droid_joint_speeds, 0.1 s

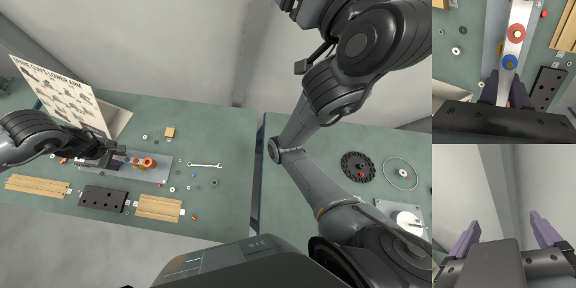R joints 44 5 -5 135 8 -98 -1, 538 -241 568, 99 0 -14, 0 -100 0, 94. L joints 119 60 -132 118 -69 5 -147, 413 340 152, 0 0 -100, -93 36 0, 24. Torso joints 477. Base. Camera 210 -11 721, 30 -7 -95, -21 -98 0

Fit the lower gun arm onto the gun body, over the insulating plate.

[0.00, 0.00, 0.00, 0.00, 0.00, 0.00, 0.00, 0.00, -0.06, 0.00, -0.02, -0.03, 0.05, -0.05, -0.03, 1.00, 0.000, 0.000, 0.000, 0.00]
